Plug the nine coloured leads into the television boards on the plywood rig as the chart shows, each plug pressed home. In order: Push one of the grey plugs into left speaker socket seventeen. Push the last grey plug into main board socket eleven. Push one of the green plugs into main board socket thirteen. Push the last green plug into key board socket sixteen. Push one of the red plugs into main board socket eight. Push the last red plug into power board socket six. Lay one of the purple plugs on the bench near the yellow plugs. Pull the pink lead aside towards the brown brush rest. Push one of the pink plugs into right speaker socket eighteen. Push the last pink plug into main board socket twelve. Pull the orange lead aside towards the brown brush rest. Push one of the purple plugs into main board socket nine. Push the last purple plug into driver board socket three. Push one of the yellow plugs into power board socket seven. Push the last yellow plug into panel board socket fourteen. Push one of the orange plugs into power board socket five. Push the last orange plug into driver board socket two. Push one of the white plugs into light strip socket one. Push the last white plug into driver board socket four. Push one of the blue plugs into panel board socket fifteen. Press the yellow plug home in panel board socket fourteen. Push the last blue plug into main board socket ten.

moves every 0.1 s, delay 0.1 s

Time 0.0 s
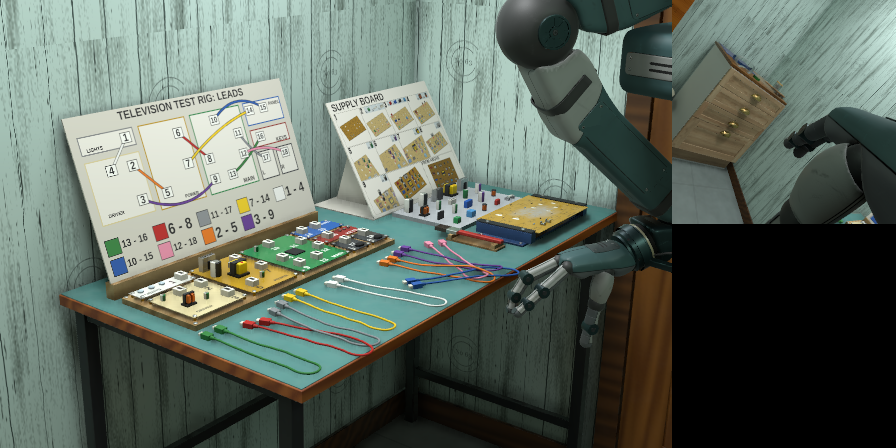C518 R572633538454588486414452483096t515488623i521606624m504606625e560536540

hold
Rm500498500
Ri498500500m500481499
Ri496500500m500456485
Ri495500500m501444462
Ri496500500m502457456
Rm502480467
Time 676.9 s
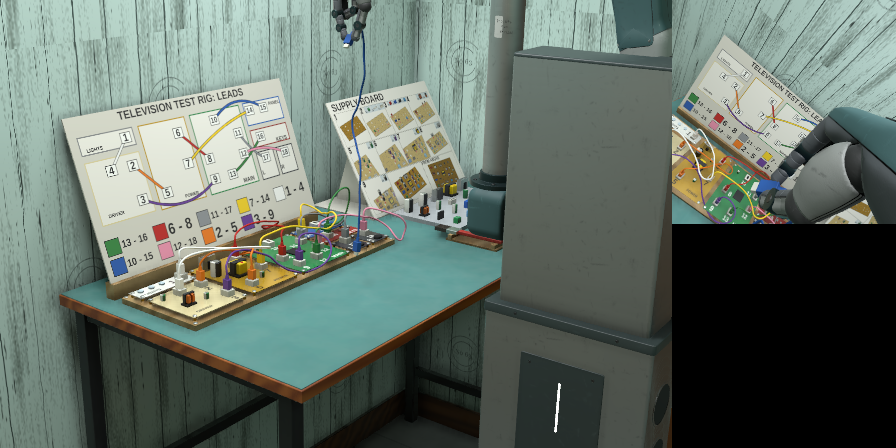C518 R507554676495600494424500564003t516534625i516558626m507545562e608494613

hold
hold
hold
hold
R505513509502500499500
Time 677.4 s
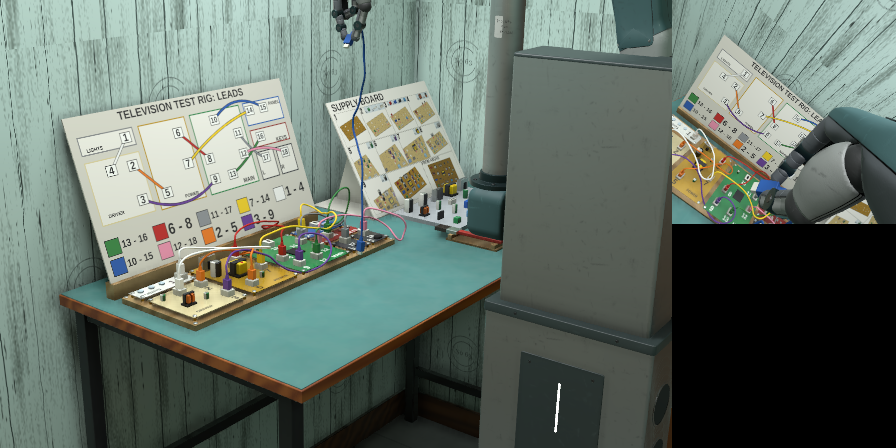C518 R507554676495600494424500564003t516534625i516558626m507545562e608494613

R509526518503500498500
R511534523503500498500
R512533523503500497500t501511497i502490497
R515532525504500497500t501513496i502488496
R517531527504500497500t501514495i502487495
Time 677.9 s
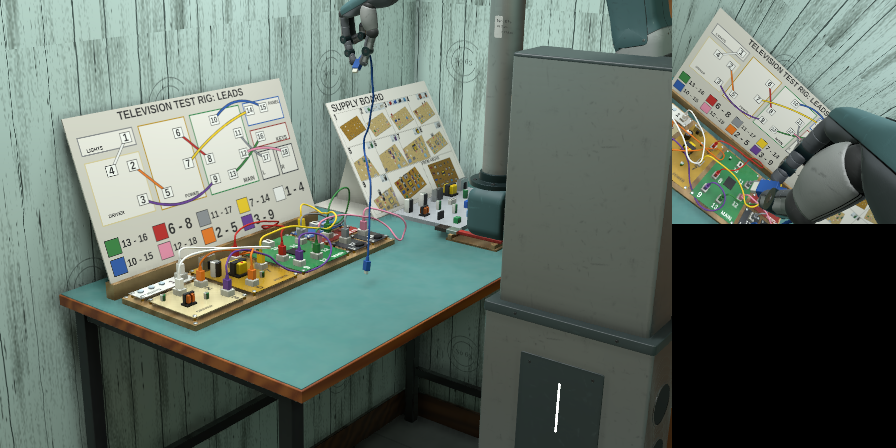C518 R513569686499600499423500564002t516534624i516558626m507545562e605495617

R521530531505500497500t501515495i502485495
R524529533505500496500t501517494i502483494
R527529536506500496500i503482494
R526529538506500496500i503482493
R523532540505500496500
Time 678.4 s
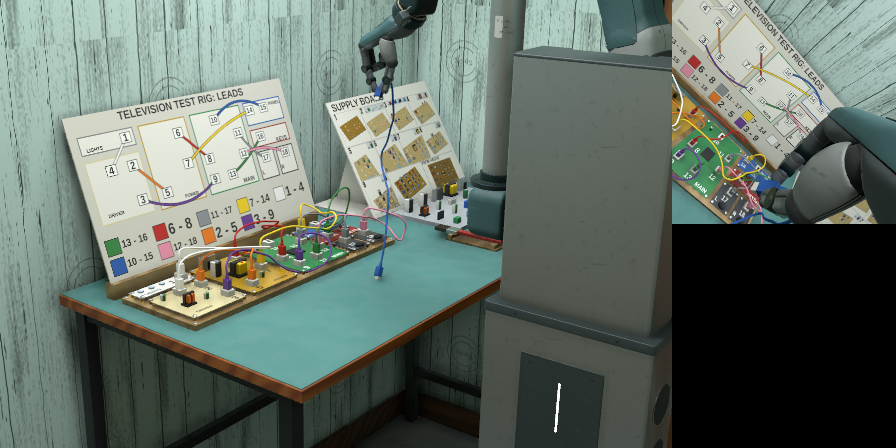C518 R525584703506600508423500564002t516535624i516558626m507545562e602496624

R518534541505500496500
R513537543505500496500
R509538544504500497500
R501538545504501498500
R493536544503501500500
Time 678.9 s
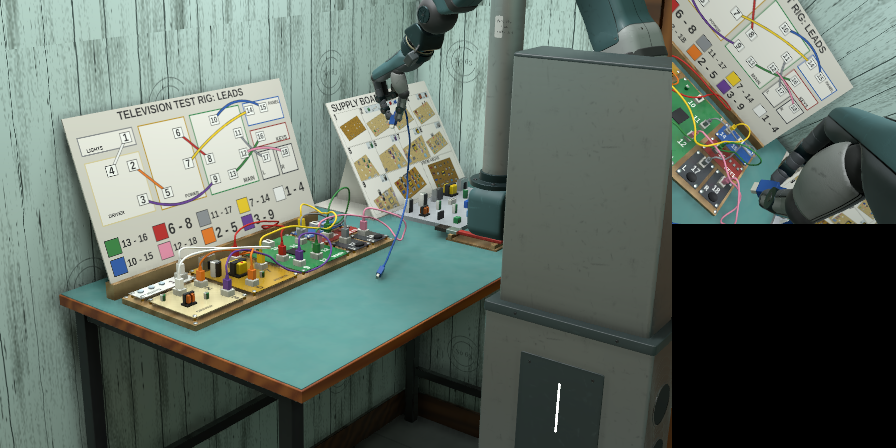C518 R531603725512598514424500565002t516534624i516557626m507545562e593504641

R483534542502502501500
R475532541501503503500
R470532540501503504500
R468532540500503504500
R467532540500503504500
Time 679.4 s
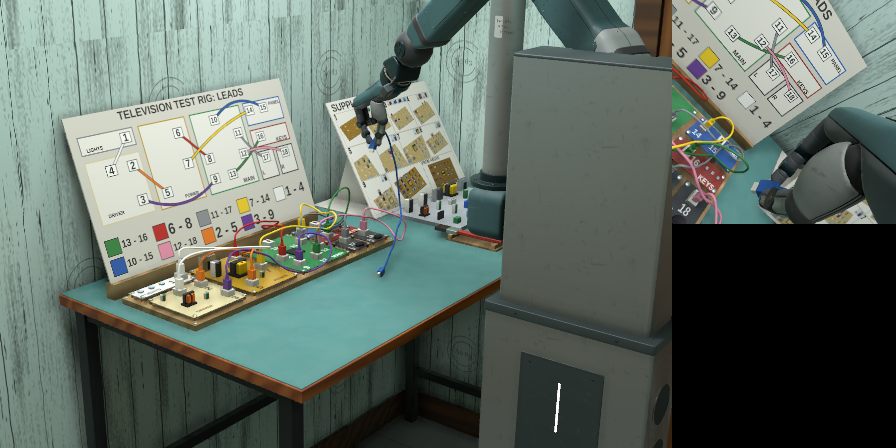C518 R519621746510599514427497568002t516534624i516557626m507545562e581523660

R466531540500503504500
R466531539501503505500
R466531538501503505500
R470532532501503504500
R474532526501502504500
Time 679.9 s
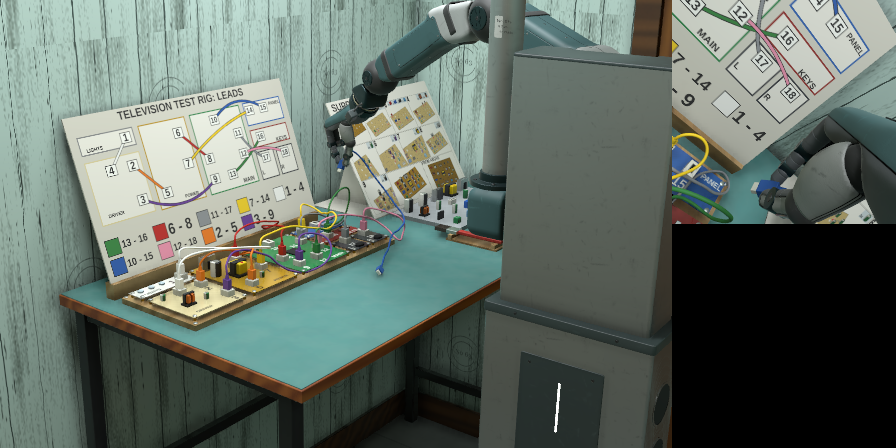C518 R502639767504599513431494572002t516534624i516557626m507545562e571553674

R481533516501502503500
R487533507
R492531500501500501500
R494529496501499501500t501515495i503486495
R495525493t500510497i501491497
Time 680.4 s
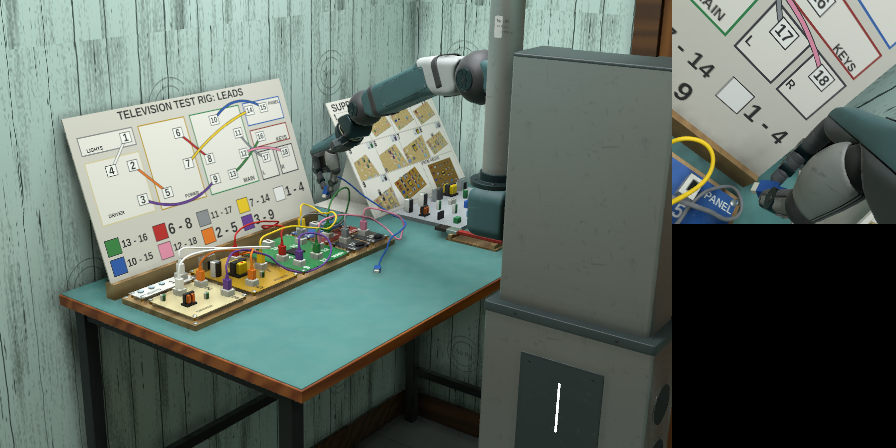C518 R497654770502599513432492573002t516534624i516558626m507545562e568576676

R494520491500499501500t500508497i501492497
R494513488500498500500
R494507486501498500500
R493503486501498500500i501492498
R494502486500498500500
